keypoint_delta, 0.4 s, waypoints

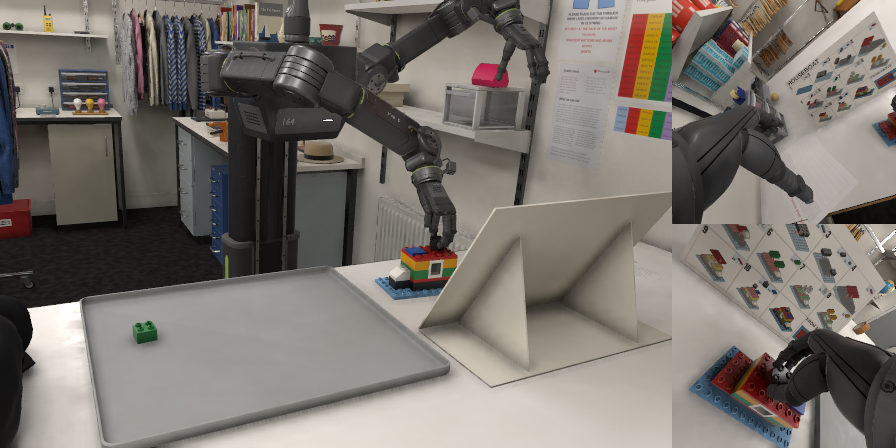R 231 368 1127, 0 100 0, 33 0 -94, 24, tips 13 19 104, 21 54 105, 5 57 106, -9 36 47, -19 35 42. L 405 47 1322, 0 100 0, -59 0 81, 81, tips 13 10 103, 18 -89 104, 3 -89 105, -11 -90 102, -24 -88 86. Base. Camera 471, 1 29 96, 100 -5 0

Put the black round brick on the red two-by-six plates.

R500514500505500486495500514t502525492i497489496m500488496r500500500l501500500 L499500500501500499501500499 B500500500
